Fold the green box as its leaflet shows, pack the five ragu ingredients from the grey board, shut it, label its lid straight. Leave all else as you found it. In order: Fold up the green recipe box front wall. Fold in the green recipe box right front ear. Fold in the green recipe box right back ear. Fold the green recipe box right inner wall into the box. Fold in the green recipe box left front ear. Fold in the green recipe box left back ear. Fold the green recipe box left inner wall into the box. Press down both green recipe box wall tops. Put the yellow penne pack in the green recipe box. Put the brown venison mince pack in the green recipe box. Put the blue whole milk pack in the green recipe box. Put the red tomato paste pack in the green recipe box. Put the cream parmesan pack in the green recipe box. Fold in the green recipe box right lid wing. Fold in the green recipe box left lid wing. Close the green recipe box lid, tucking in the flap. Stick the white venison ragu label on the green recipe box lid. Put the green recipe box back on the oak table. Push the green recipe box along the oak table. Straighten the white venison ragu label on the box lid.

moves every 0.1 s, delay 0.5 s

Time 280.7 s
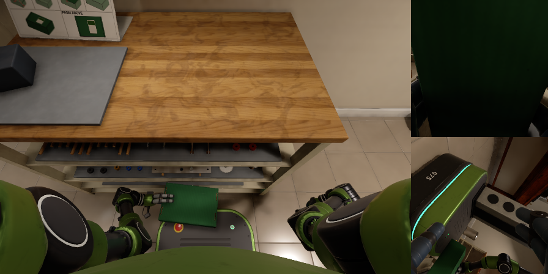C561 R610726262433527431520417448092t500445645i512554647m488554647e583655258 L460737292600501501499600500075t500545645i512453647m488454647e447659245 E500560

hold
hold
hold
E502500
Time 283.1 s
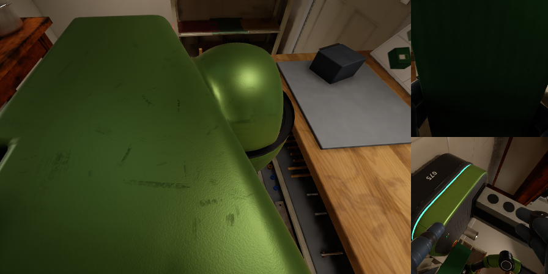C556 R540727127427527562450417477092t500445645i512554647m488554647e533657154 L559732278508501400500600501075t500545645i512453647m488454647e508661285 E586555

E486499
E462499
E431498
E399497
E372495
E351494
E339494
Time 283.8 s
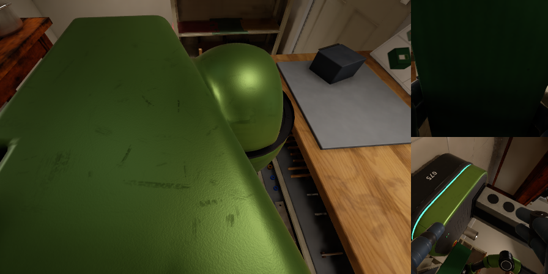C555 R545727129424527559451417474092t500445645i512554647m488554647e537657155 L557732281513501401500600501075t500545645i512453647m488454647e505661285 E583555

E337494
E344495
E360495
E384496
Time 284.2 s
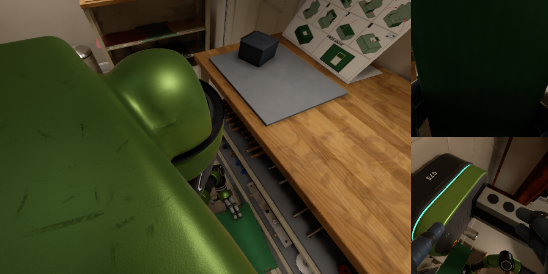C554 R593728167404527509472417452092t500445645i512554647m488554647e573657185 L522732302564501423500600501075t500545645i512453647m488454647e476661278 E551554

E415497
E449498
hold
hold
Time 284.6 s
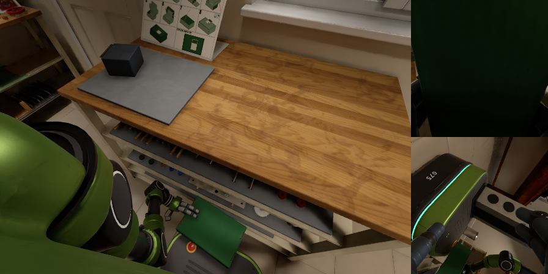C553 R614728235418527449507417445092t500445645i512554647m488554647e587657237 L476733299597501477499600500075t500545645i512453647m488454647e454662252 E514552

hold
hold
hold
hold
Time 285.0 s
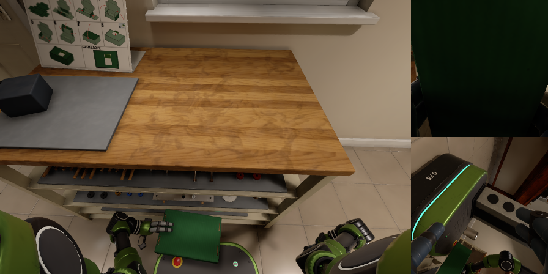C553 R610728260432527432519417448092t500445645i512554647m488554647e583658255 L461733291600501500499600500075t500545645i512453647m488454647e450662240 E501552

B499500500
B493500500
B482500500
R499499499500500500500 Lt500468494i500524496m500524496 B468500501
B455500501
L501498499500500497500 B445500501
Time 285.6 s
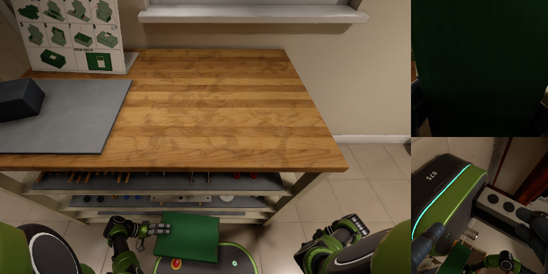C553 R610728261433527431520417448092t500445645i512554647m488554647e583658256 L460733290600501501499600500075t500545645i512453647m488454647e450662240 E500552

B439500501
R500500500 L500499500500500497500 B436500501
B435500501
B437499501
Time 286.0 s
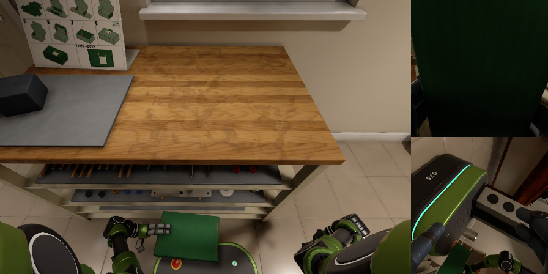C553 R610728260433527431520416449092t500445645i512554647m488554647e583658258 L460733290600501501499600500075t500546645i512454647m488454647e450662242 E500552

B443499501
L500498500500500498500 B452500501
B463500501
B475500501
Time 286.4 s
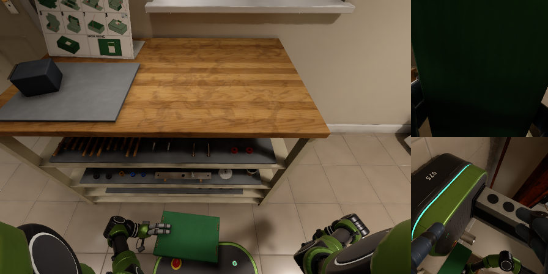C553 R610728261433526431520416449092t500445645i512554647m488554647e583658256 L461733291600500501500600500075t500546645i512454647m488454647e450662240 E500552

B489500500
hold
L500500501
hold
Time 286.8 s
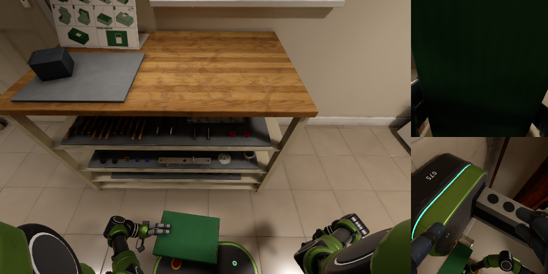C552 R610728261432527431520417448092t500445645i512554647m488554647e583658258 L461733291600500501500600501075t500546645i512454647m488454647e450662243 E500552

hold
hold
L500498500
R500496500e500497500 L500495500e500497500
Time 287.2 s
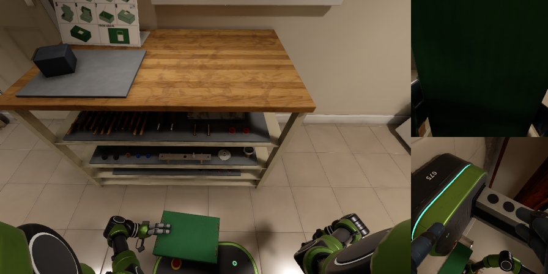C553 R610728260432526431520416449092t500445645i512554647m488554647e583657256 L461733290600500501500600500075t500546645i512454647m488454647e450662240 E500552

R500492500e500492500 L500491500e500492499
R500486499e500486500 L500486499e500486500
R499481499e500480500 L500481499e500480500
R499476499e500476500 L500475499e500476500
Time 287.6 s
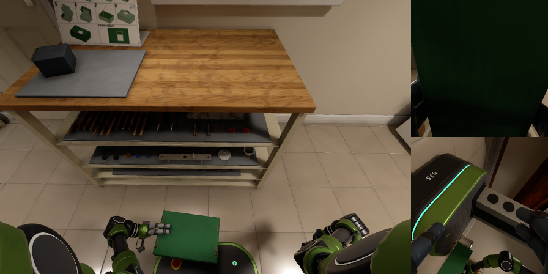C553 R610728261433526431520416449092t500445645i512554647m488554647e583658256 L461733291600500501500600500075t500546645i512454647m488454647e450662240 E500552

R500471500e499474499 L500470500e501473499
R500466500e497474499 L500465500e503473497
R500468500e497474499 L500467500e502473498
R499470499e498474499 L499469499e501473499
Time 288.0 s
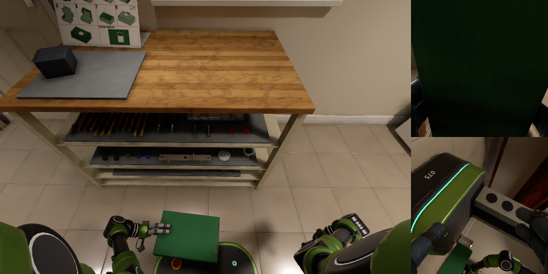C553 R610728261433526431520416449092t500445645i512554647m488554647e583658256 L461733291600500501500600500075t500546645i512454647m488454647e450662240 E500552

R499472499e500473500 L500472499e500473500
R499474499e501472500 L500473499e499473501
R500473499e501472500 L500473500e499473501
R500474500e501472501 L500473500e499473501
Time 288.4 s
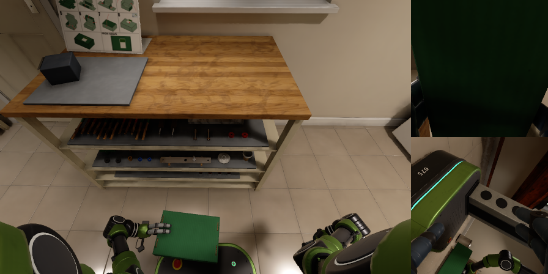C553 R610726261433527431519416449092t500445645i512554647m488554647e582659256 L461731291600500501500600500075t500546645i512454647m488454647e451663239 E500552

R500472500e500473500 L499471500e500473500
R500472500e500473500 L500471499e500473500
R500472499e500473500 L500472499e500473500
R499473499e500473500 L500473499e500473500
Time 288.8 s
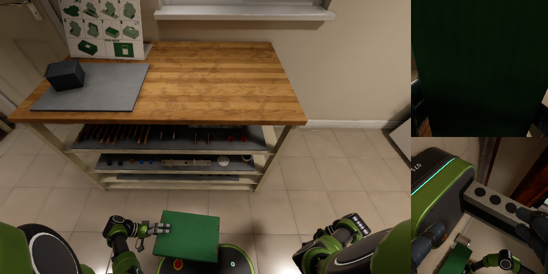C553 R610726261433526431520416449092t500445645i512554647m488554647e582658256 L461731291600500501500600500075t500546645i512454647m488454647e451662239 E500552

R499474499e500473500 L500473499e499473501
R499474499e500473500 L499473500e499473501
R500473499e501473500 L499473500e499473501
R500473499e501473500 L500473500e500473500
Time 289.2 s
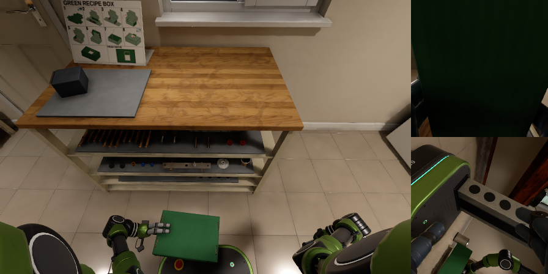C553 R610726261433527431520416449092t500445645i512554647m488554647e582658256 L461731291600500501500600500075t500546645i512454647m488454647e451662239 E500552

R500473500e501473500 L500473499e500473500
R500474500e501473500 L500473499e500473500
R500474500e501473500 L500473499e500473500
R500473499e500473500 L500472499e500473500
